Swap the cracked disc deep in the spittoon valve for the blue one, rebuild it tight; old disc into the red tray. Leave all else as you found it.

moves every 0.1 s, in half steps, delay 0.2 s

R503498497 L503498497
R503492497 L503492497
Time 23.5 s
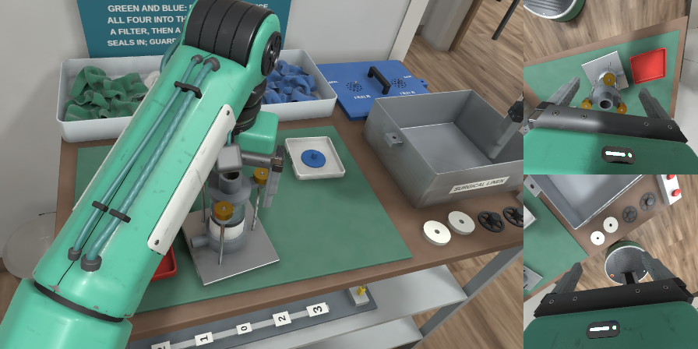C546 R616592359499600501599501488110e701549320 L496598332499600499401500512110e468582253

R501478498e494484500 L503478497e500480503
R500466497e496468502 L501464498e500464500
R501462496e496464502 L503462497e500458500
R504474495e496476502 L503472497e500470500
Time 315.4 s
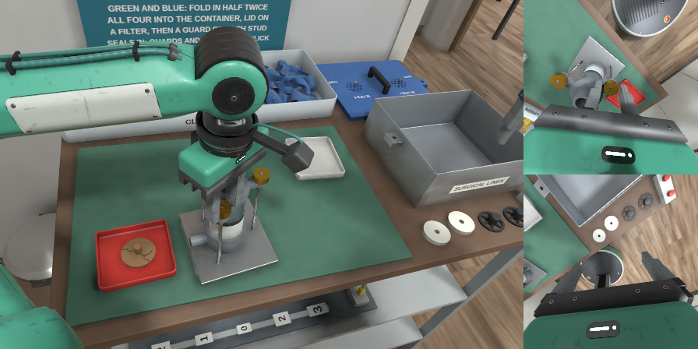C546 R616585359500600501599500487110e683550296 L497607333500600500454500411032e407566313

L500498500500544500500
L500498500501590498500e500504500
L500498500501608498500
L500498500501614498500
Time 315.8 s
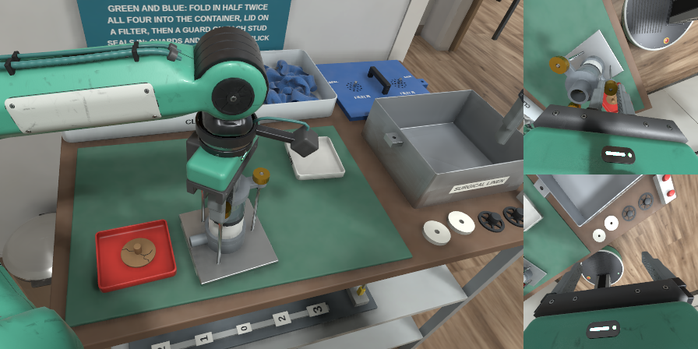C546 R616585359500600501599500487110e683550296 L497607333500600500449500414023e407567313

L500498500503614500500
L500498500503612500500e499504502
L500498500501614498500
L500498500501614498500
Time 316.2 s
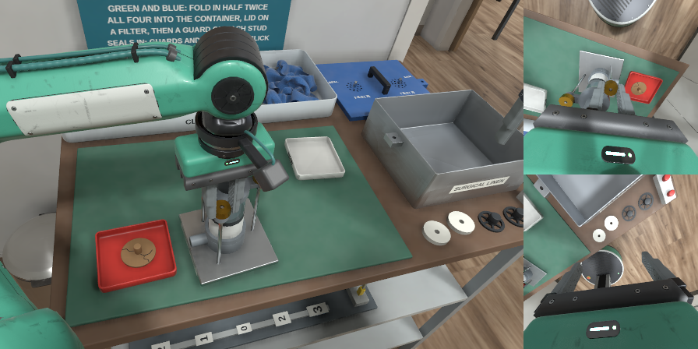C546 R616585359500600501599500487110e683550296 L497607333500600500400500491023e407568313

L501498498501614498500
L501498498501612498500e503504503
L501498498503612497500
L501498498503612497500
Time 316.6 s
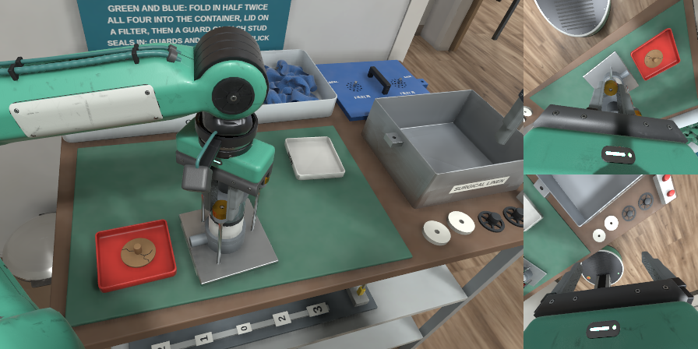C546 R616585359500600501599500487110e683550296 L497607333499600499421500561023e408569314

L501498498501612498500
L501500498501612498500e503506503
L501500498503612500500
L501500498503612500500
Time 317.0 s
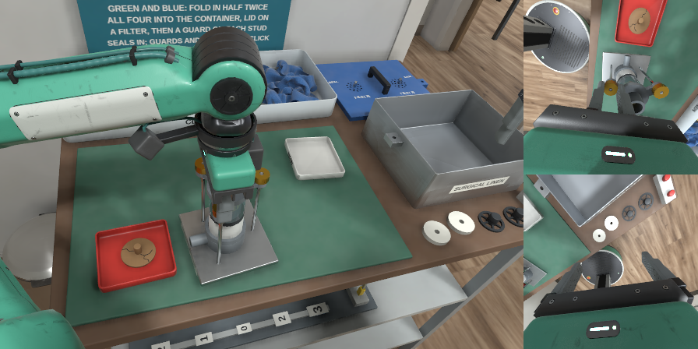C546 R616584359500600501599500487110e683550296 L497607333500600500504500600023e408571314

L501500498501612498500
L501500498501612498500
L501500498501612498500e502502501
L501500498501610498500
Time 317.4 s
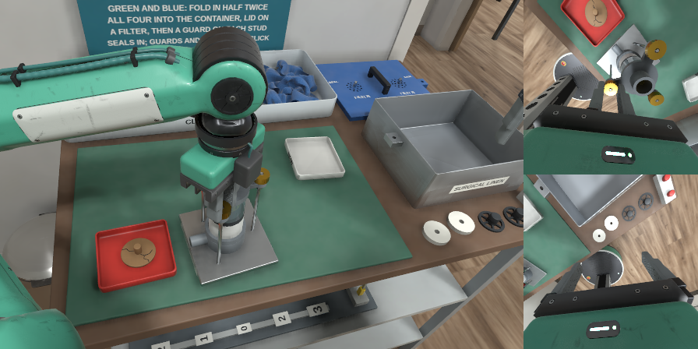C546 R616585359500600501599500487110e683550296 L497607333500600500578500563023e408574315

L501500498501610498500
L501500498503612497500
L501500498503612497500
L500500497501612498500e500508500
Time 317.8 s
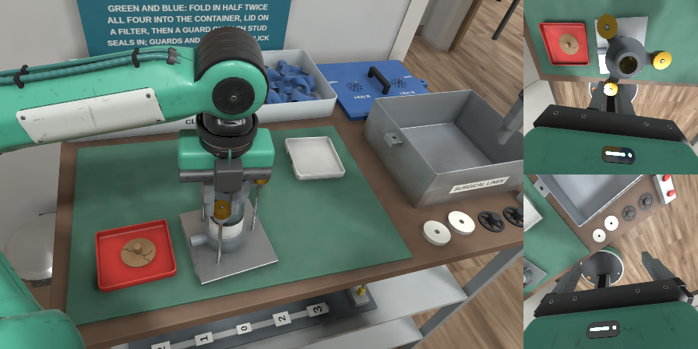C546 R616585359500600501599500487110e683550296 L497607333499600500600501495023e409575315

L500500497501612498500
L500500497501606498500
L500500497501564498500
L500500497500522500500
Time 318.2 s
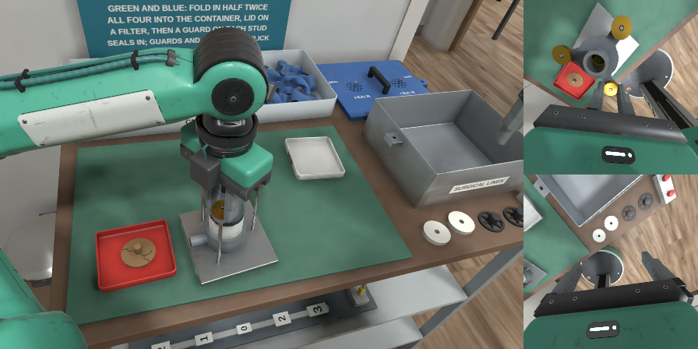C546 R616585359500600501599500487110e683550296 L497607333500600500562500422023e409577315

hold
hold
L500498497500498500510
L500498497500490500509
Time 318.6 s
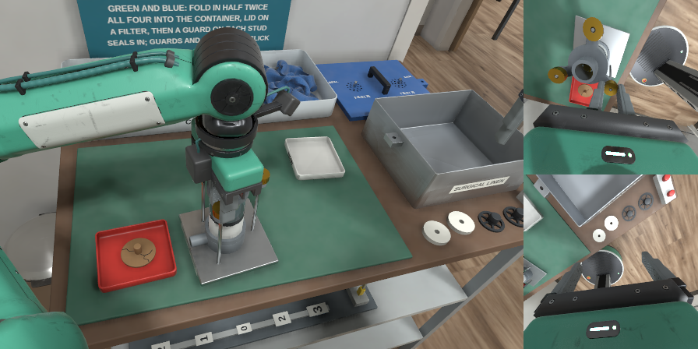C546 R616585359500600501599500487110e683550296 L497607333500600500547500411023e409577315

L500498497500450500500
L501498498500410500500e500488500
L501498498500392500500
L498498499500388500500
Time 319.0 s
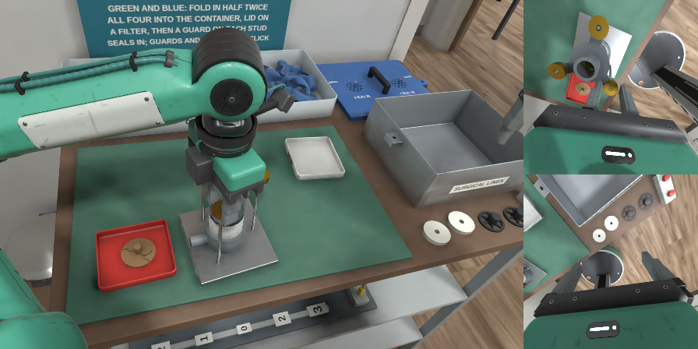C546 R616585359500600501599500487110e683550296 L497607333500600500568500427032e409576315

L498500499497386500500
L500500497497386500500
L501498498500386500500e500488500
L501498498500388500500
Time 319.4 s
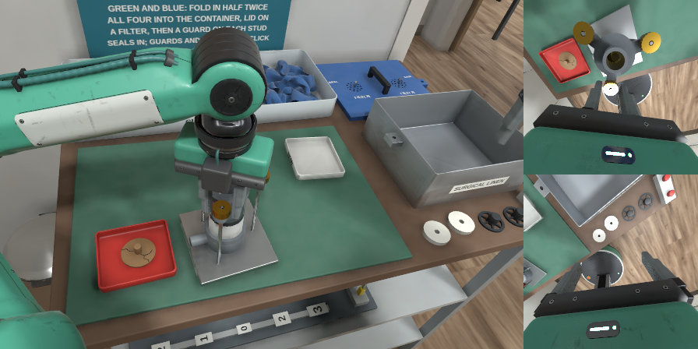C546 R616585359500600501599500487110e683550296 L497607333500600500600500503032e408575315

L500498497499388502500
L500498497499388502500
L501498498500388500500
Re497500503 L501498498500388500500e498490499
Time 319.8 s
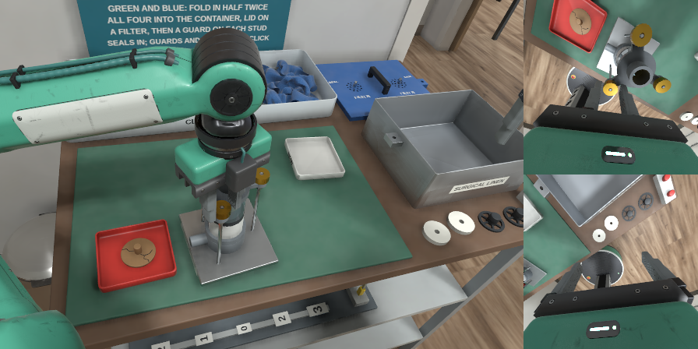C546 R616585359500600501599500487110e683550296 L497607333500600500563500577032e408573314

L500498497499388502500
L500498497497386500500
L500498497498388499500
L500498497500388500500e497492497
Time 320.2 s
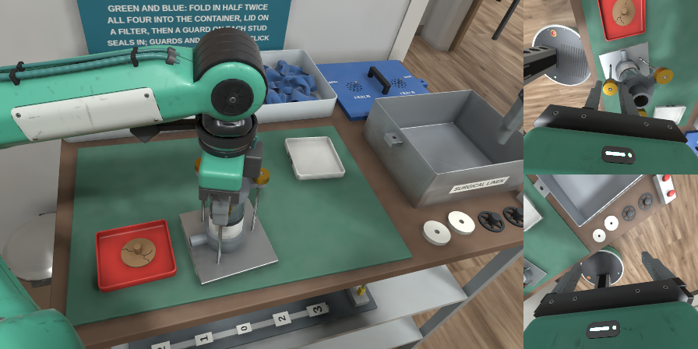C546 R616585359500600501599500487110e683550296 L497607333500600500483500599032e408571314

L501498498499388502500
L501498498499386502500
L501498498500388500500
L500498497500388500500e497492497
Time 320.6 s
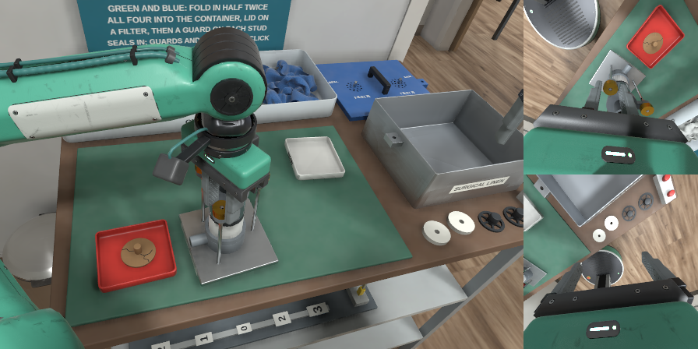C546 R616585359500600501599500487110e683550296 L497607333500600500414500552032e408569314

L500500497498386499500
L500500497500396500481
L500498497500436500500
L501498498500486500500
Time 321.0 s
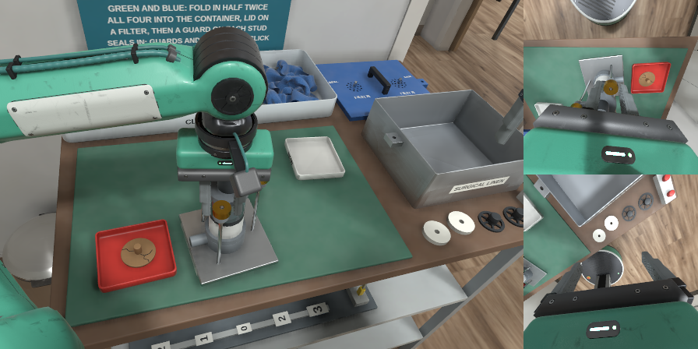C546 R616585359500600501599500487110e683550296 L497607333500600500404500471032e407568313

L501498498500542500500e502494501
L501498498500586500500
L501498498501604498500
L501498498501606498500
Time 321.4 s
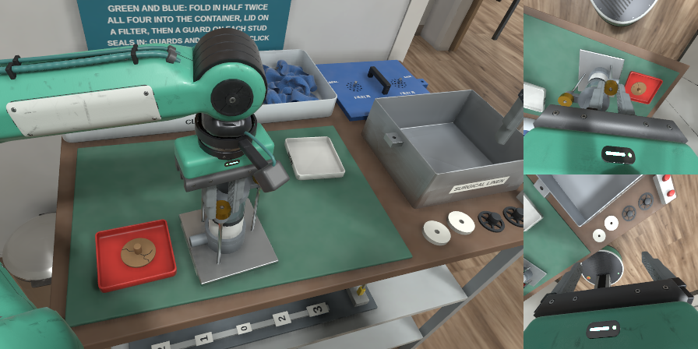C546 R616585359500600501599500487110e683550296 L497607333500600500401500485023e407568313

L501498498501608498500
L501498498501606498500
L501498498501606498500e503504503
L501498498501608498500
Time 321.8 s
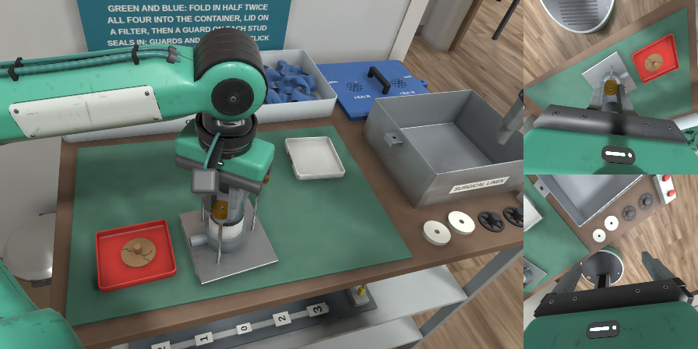C546 R616585359500600501599500487110e683550296 L497607333500600500415500552023e408570314

L501498498501608498500
L500498497501606498500
L500498497501606498500e502506501
L501498498501604498500
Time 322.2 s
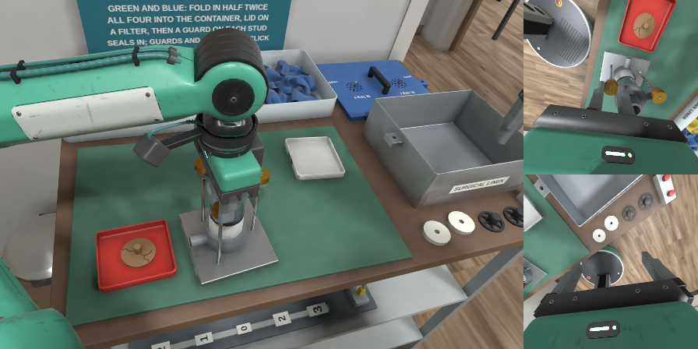C546 R616585359500600501599500487110e683550296 L497607333500600500479500598023e408572314

L501498498501582498500
L501498498501558498500
L501498498501548498500
L500498500503548500500
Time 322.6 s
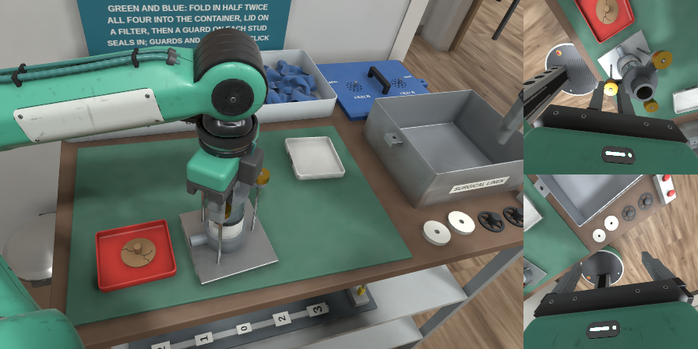C546 R616585359500600501599500487110e683549296 L497607333500600500549500587023e408573315

L500498500503546500500e500496500
L500498500501546498500
L500498500501544498500
L500498500501544498500
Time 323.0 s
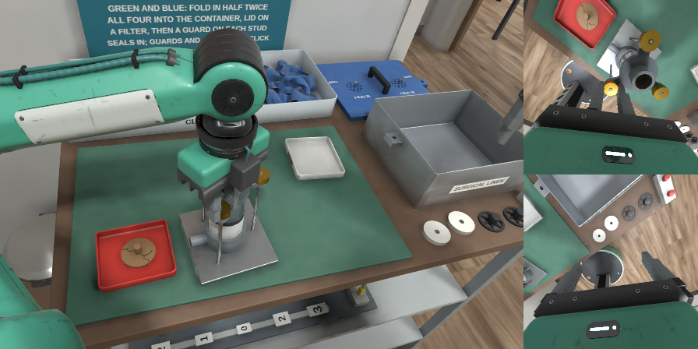C546 R616584359500600501599500487110e683549296 L497607333500600500574500568023e408573315

L500498500503546500500
L500498500503546500500
L501498498501546498500
L501498498501546498500
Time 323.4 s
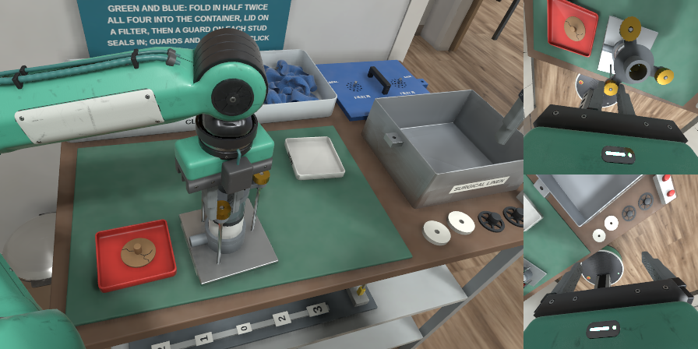C546 R616585359500600501599500487110e683549296 L497607333500600500592500539023e408574315

L501498498501546498500
L501498498501546498500
L500498497500490500500
hold
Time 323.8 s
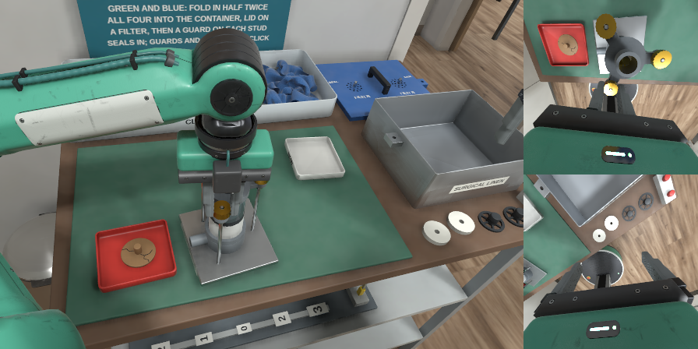C546 R616585359500600501599500487110e683549296 L497607333500600500600500503023e408575315

hold
hold
hold
L501498498500496500512
hold
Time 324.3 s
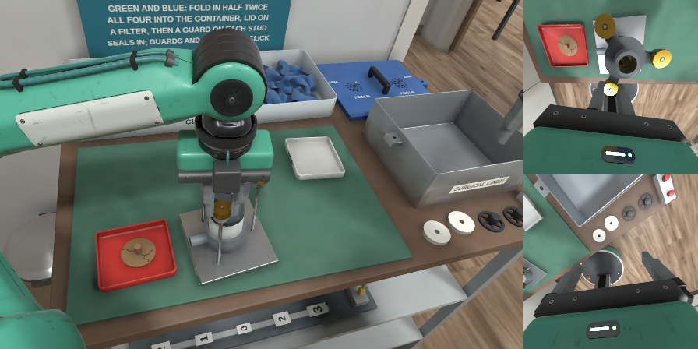C546 R616585359500600501599500487110e683549296 L497607333500600500599500513023e408575315

hold
hold
L500494497500500500500
L500472497
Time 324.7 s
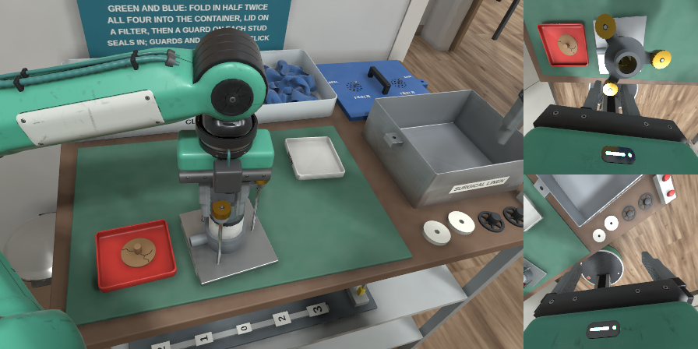C546 R616585359500600501599500487110e683549296 L497607333500600500599500515035e409575315

Re497500503 L500446494e505470507
L498426487e500446500
L494418474500500500519e495432490
L483434446
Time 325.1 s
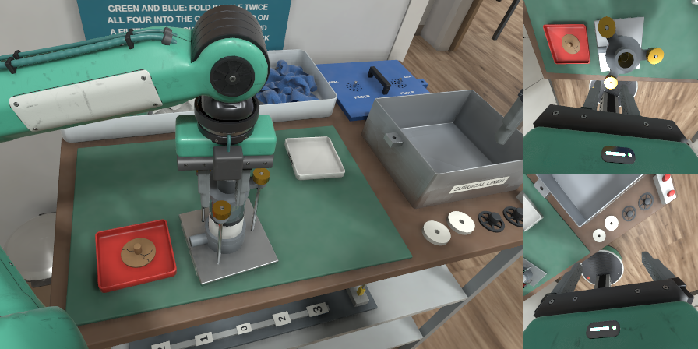C546 R616585359500600501599500487110e683549296 L497597332500600500599500514035e409568315

L474456420500500500529
L469474407
L469484407500500500510
L474490420
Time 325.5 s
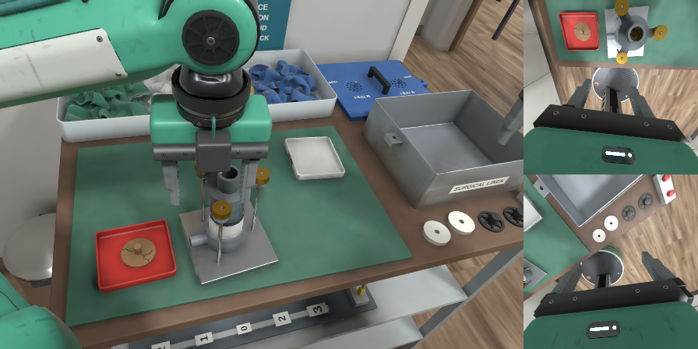C546 R616585359500600501599500487110e683549296 L492586317500600501599500515070e404561308

L483490440497500500500
L492494469e493492483
hold
hold
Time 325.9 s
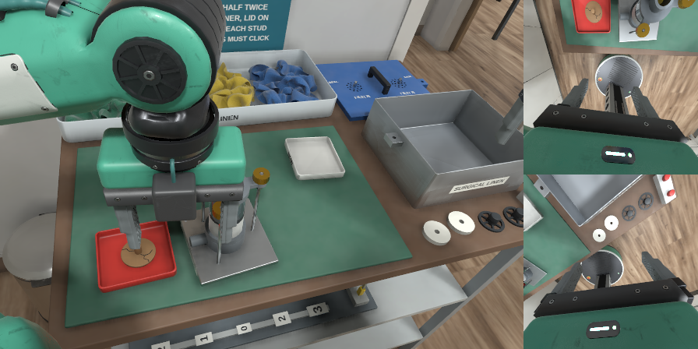C546 R616585359500600501599500487110e683549296 L488584305500600500599500515080e399559301

hold
hold
hold
hold
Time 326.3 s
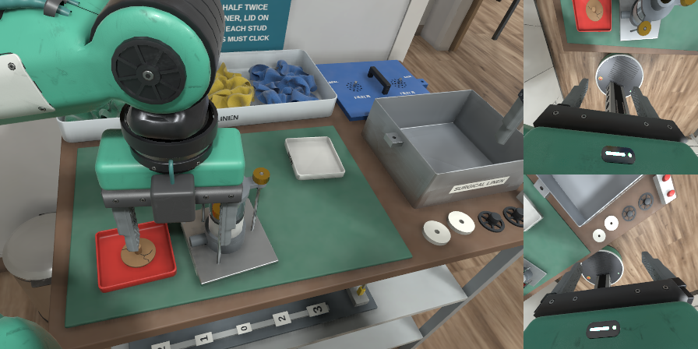C546 R616585359500600501599500487110e683549296 L488585305500600500599500515080e399559301

hold
hold
hold
hold
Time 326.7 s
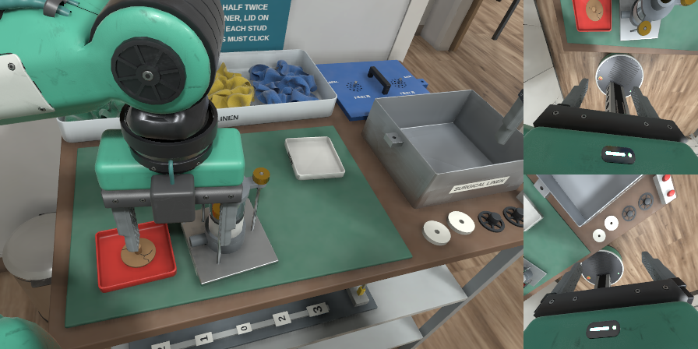C546 R616585359500600501599500487110e683549296 L488585305500600500599500515080e399559301

hold
hold
hold
hold
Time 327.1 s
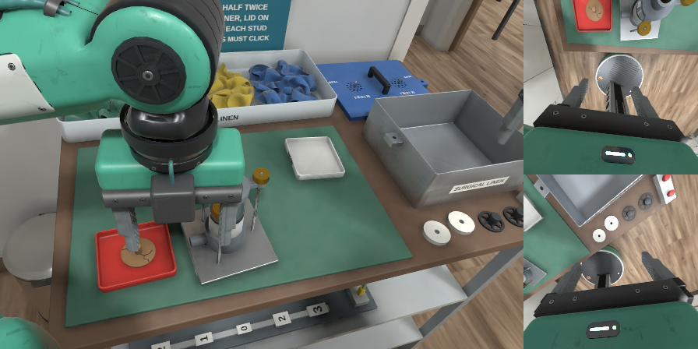C546 R616585359500600501599500487110e683549296 L488585305500600500599500515080e399559301

done
